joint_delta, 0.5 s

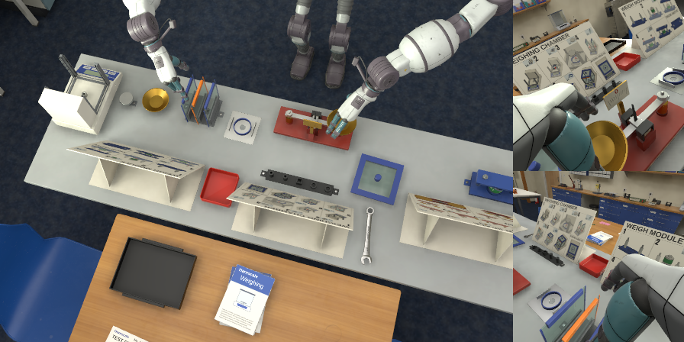R joints 103 67 -78 90 106 -51 4, 779 -360 213, -14 39 -91, 95 33 0, 74, tips 21 -6 154, 21 122 155, 8 54 93. L joints 119 62 -105 108 73 -40 40, 739 224 147, -6 -20 -98, -95 32 -1, 119, tips 22 14 152, 30 -130 154, 5 -130 154. Torso joints 440. Base. Camera 1622 269 1933, -32 -15 -94, -28 96 -6

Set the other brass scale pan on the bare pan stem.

R466517495400505505328499t500501500i500499500m500500500 L500500500500501499500500t500501500i500500500m500500500 B500500500
